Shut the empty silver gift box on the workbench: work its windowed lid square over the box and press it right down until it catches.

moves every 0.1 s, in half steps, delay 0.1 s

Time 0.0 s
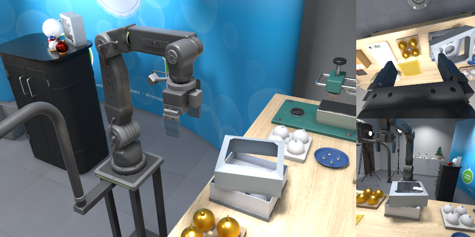C530 R501616441500600500550500586094

hold
R508504506500498494500
R520508512500494488500
R536514519499490478500
R549520525499488470500
R553522529499486466500
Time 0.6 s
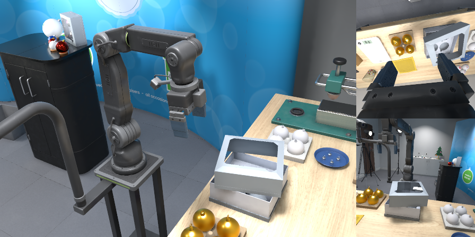C530 R506618444512599500545494589094

R555520527499484466500
R555520525497484464500
R555518525497484464500
R553516523495484464500
R553516523493486466500
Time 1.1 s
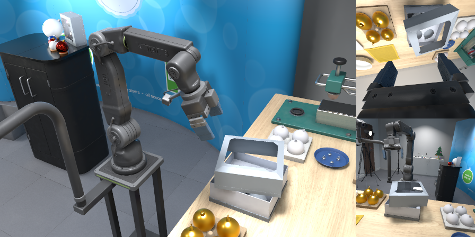C530 R523624452546589502526484595094

R553516521491488466500
R552516519487488464500
R552514519485490464500
R550514519483492466500
R548514519479496469500
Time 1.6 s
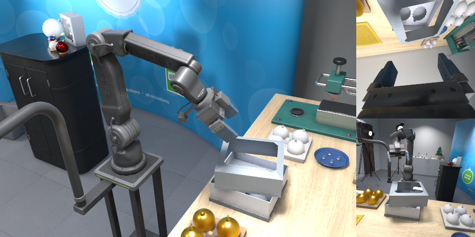C530 R536628457569572499513489599094

R546514519477498471500
R542514519473500473500
R540514519471502477500
R539512521469504479500
R537510521468506483500
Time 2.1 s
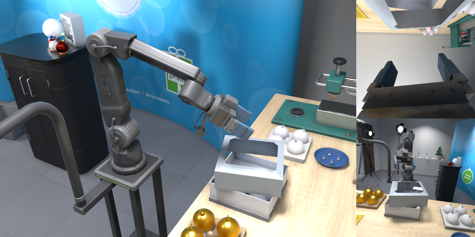C530 R548632462585551485512510599094

R535510521466508485500
R533508523466510489500
R533504525464514493500
R531500525464516495500
R531498527466516497500
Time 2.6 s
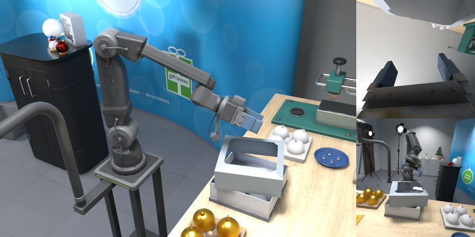C530 R557634468587533462524539589094

R531496527468518499500
R531498527468522503500
R529498527470524505500
R527498527474524507500
R525500527476526509500
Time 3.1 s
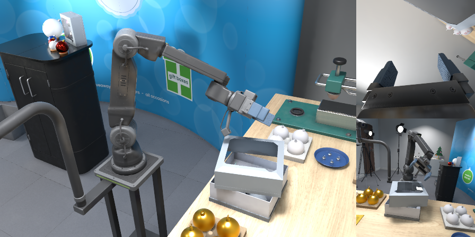C530 R565633476575519436539565565094

R523504525478528513500
R521510523482530514500
R519516522486532516500
R516520520488532518500
R512524518490530520500
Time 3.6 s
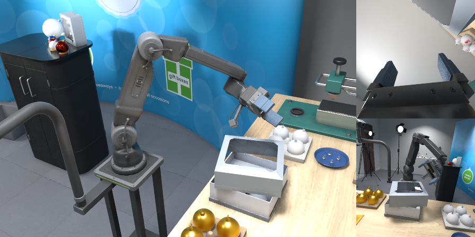C530 R570636482554517417544579544094

R510528516495530522500
R508530514499530522500
R508534514501528524500
R506538512505528524500
R504540508507528524500
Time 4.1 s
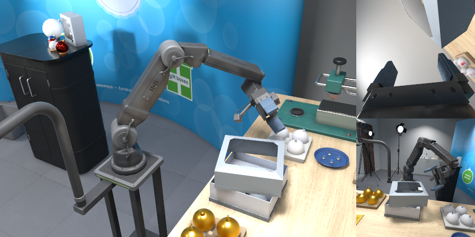C530 R573644486525523406535588530094

R504542506509526526500
R504544504511524526500
R502544502513524526500
R502546500515524526500
R502544496515520524500
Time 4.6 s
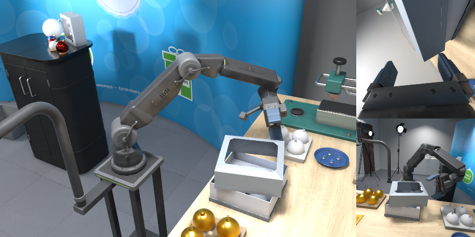C530 R574657488492536407519592534094

R502538494512518520500
R500530492512514516500
R500524492510510512500
R500516494
R500506496502502502500
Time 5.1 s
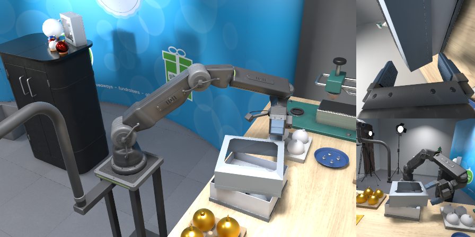C530 R574665486476542412512591540094

hold
R500500500
hold
R500502496
R498506490
R496510482
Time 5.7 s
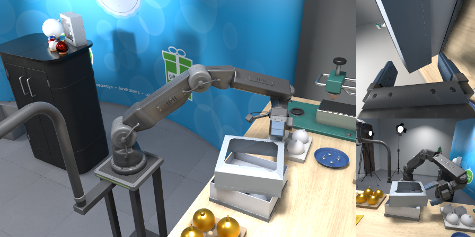C530 R574666485476543413511591541094

R494510480
R494510480
R496508484500498500500
R498506488
R498504492
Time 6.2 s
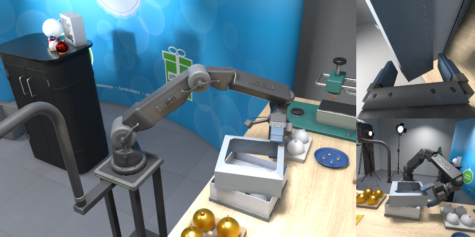C530 R572668481476542413511591541094

hold
R500500498
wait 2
R500500500500500500482
hold
R500500502498502500500
hold
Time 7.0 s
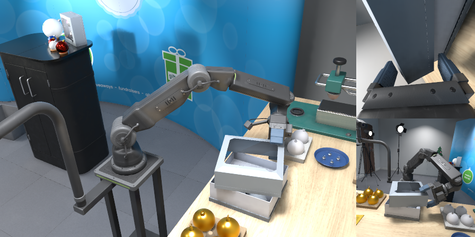C530 R572668480476542413511591541094

R500500500500500500500
hold
hold
hold
R502500500500500500497
hold
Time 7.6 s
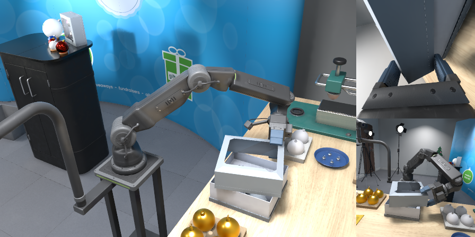C530 R572668480476542412511591540078

R500500500
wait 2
R500494500
R500488500
R496488504500492500500
R492494510500484500500
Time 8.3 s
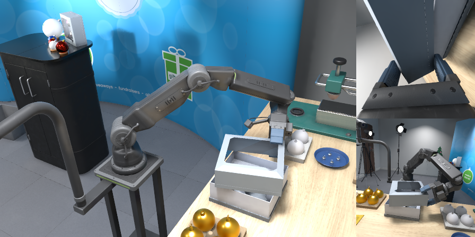C530 R572667480477542412511591540078

R486496516500476500500
R480496518500470500500
R476496519500466500500
R476498519500464500500
R476498517500464500500
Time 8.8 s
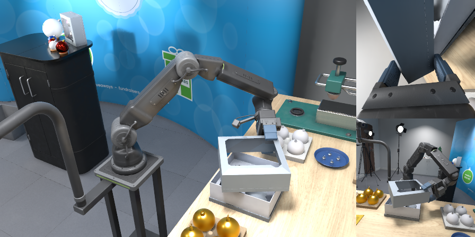C530 R567666485504542409499591542078

R474496517500466500500
R472496515500466500500
R472496513500466500500
R470494509502466500500
R470492507504466500500
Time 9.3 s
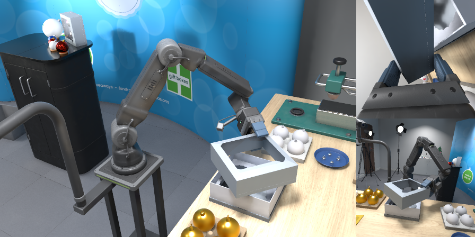C530 R560665488530542414487591540078

R470494505504466500500
R468498501502468500500
R468498499502468500500
R470496499504466500500
R470494497504466500500
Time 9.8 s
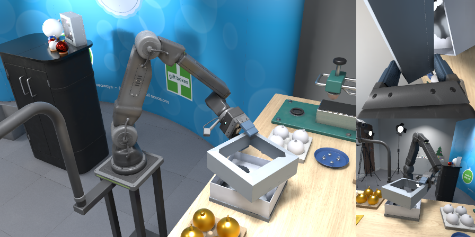C530 R552664489556544430475590536078

R468492493502466500500
R468494491502466500500
R470494491504468500500
R476496493504474500500
R484496492502480500500
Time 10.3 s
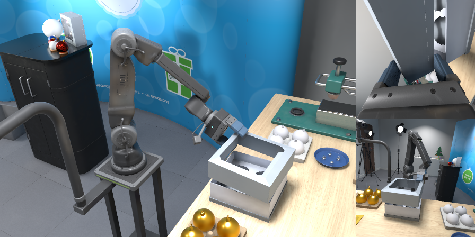C530 R544662487575546452464589530078

R492498496
hold
R500500500500500500500
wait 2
R500502500
R500506500498500500500
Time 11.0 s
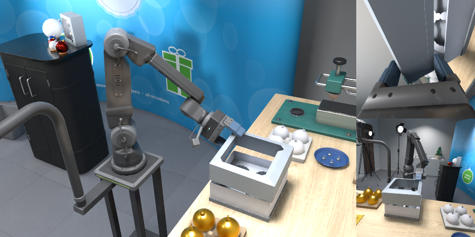C530 R542662486578547458462588528078

R500510502
R500510502
R500510502
R500510500
R500510502
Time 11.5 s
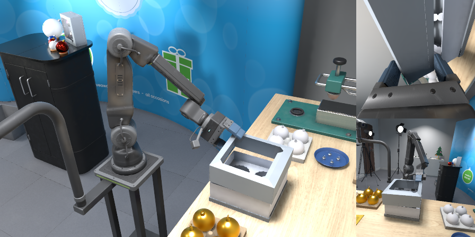C530 R542664487578546457462588527078

R498508506
R498504508498500500500
R496502510
R496504508
R498508504498500498500
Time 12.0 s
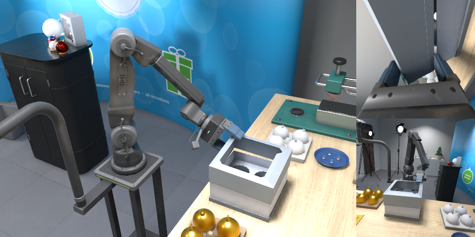C530 R542666488578546457462589526078

R500510504496500498500
R500510504494500498500
R498510502
R494510502496500500500
R494510504496500500500
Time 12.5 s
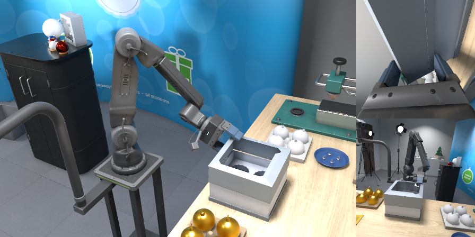C530 R541668489578543455464590523078

R494512502496500500497
R498512500
R500506500
hold
hold
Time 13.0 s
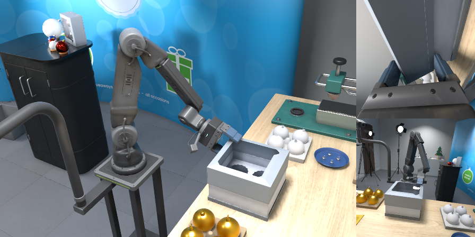C530 R541670490578542454464591521078

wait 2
R500510500
R500520500
R500528500498500500500
R500532500
R500534500
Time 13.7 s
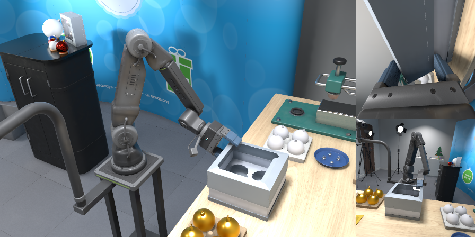C530 R541675490578542454464591521078

R500532500
R500524500
R500518500500500500516
hold
hold
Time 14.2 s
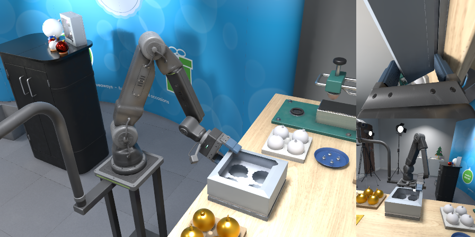C530 R541682490578542454464591521078

hold
hold
hold
hold
hold
R498498498506496502500
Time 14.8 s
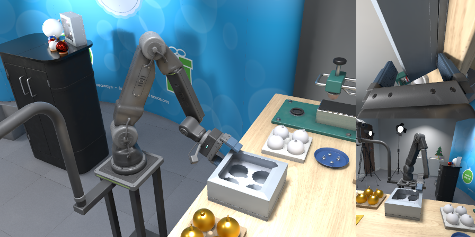C530 R541682490578542454464591521094

R496496494514492508500
R496492490522490511500
R496488488526486515500
R494484488526484517500
R492478490526484517500
